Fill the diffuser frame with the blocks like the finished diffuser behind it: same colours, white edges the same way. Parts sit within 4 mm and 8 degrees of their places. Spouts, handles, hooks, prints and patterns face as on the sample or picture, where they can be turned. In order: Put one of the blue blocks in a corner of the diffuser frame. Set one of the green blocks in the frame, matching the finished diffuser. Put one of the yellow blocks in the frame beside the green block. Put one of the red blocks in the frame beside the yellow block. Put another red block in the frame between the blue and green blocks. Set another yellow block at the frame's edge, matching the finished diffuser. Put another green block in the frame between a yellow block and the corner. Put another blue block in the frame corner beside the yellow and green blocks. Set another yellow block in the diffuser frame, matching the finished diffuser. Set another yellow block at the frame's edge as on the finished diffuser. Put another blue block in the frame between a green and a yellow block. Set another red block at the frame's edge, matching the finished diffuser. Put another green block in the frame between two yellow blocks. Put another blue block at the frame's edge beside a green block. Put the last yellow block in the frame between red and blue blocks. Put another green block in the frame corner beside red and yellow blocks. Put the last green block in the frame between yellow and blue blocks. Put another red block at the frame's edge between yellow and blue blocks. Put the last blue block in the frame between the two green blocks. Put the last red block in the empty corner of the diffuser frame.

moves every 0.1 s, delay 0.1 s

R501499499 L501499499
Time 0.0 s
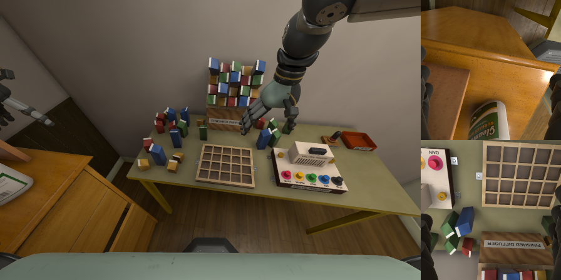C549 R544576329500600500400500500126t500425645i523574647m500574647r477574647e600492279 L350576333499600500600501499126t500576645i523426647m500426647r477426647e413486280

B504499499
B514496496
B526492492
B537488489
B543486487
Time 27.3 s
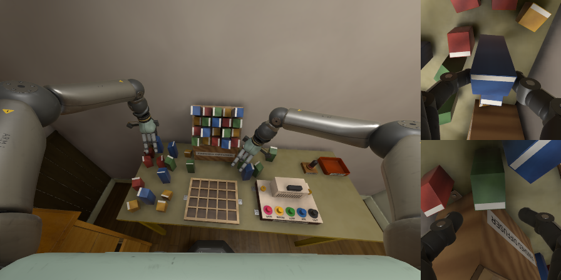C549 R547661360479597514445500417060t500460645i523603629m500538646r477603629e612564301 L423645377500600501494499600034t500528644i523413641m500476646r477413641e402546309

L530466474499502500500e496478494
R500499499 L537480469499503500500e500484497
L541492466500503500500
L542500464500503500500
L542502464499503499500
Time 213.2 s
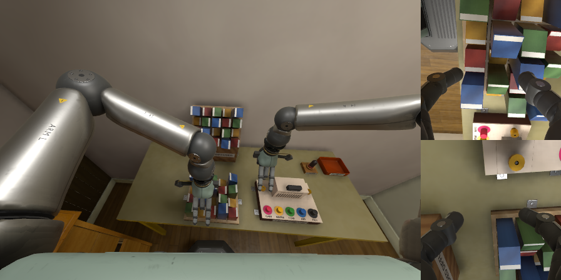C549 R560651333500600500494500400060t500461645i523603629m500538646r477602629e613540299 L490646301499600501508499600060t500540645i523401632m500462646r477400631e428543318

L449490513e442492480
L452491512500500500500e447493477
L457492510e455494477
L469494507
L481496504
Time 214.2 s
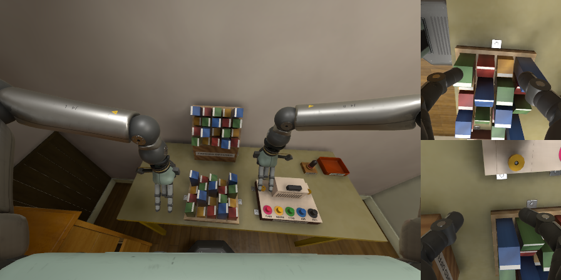C549 R560651333500600500494500400060t500461645i523603629m500538646r477602629e613540299 L459641309500600501508499600060t500540645i523401632m500462646r477400631e393538303

hold
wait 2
L501500499
hold
L500499499
hold
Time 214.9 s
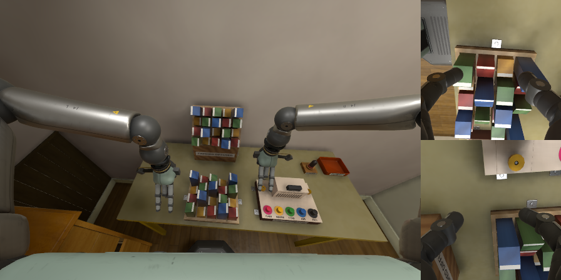C549 R560651333500600500494500400060t500461645i523603629m500538646r477602629e613540299 L459641309499600501508499600060t500540645i523401632m500462646r477400631e393538304

hold
hold
hold
hold
hold
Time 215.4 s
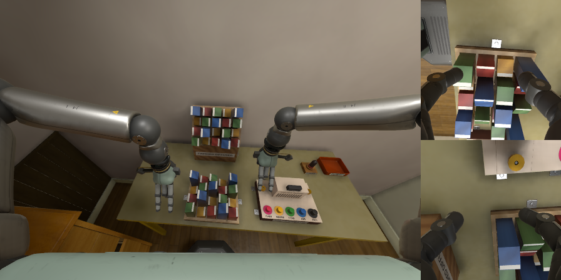C549 R560651333500600500494500400060t500461645i523603629m500538646r477602629e613540299 L459641309499600501508499600060t500540645i523401632m500462646r477400631e393538304

hold
hold
hold
hold
hold
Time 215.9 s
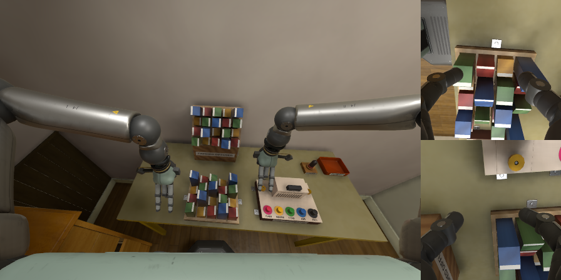C549 R560651333500600500494500400060t500461645i523603629m500538646r477602629e613540299 L459641309499600501508499600060t500540645i523401632m500462646r477400631e393538304

done
